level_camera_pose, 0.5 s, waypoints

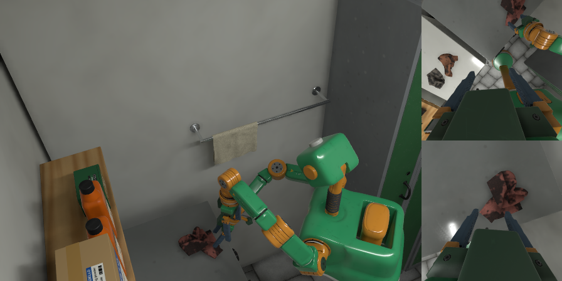R -103 1405 1018, -48 87 1, 2 1 100, 62. L -20 1078 819, 0 100 0, 41 0 91, 80. Camera 2356, -6 65 76, 100 9 0
R474851504452587501502501600062 L495769455500600500541500591080

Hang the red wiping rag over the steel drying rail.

R472865501455588515533501594072 L495770454
